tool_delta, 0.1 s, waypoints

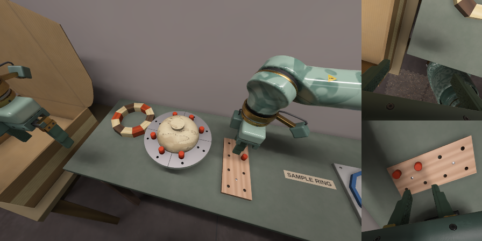R 169 350 209, -1 100 0, -37 -1 -93, 36. L -335 282 183, 0 100 0, 99 0 -15, 110. Base. Camera 430, 0 76 65, 100 0 0

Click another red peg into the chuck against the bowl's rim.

R512500508500500510500 L501500500 B500500500
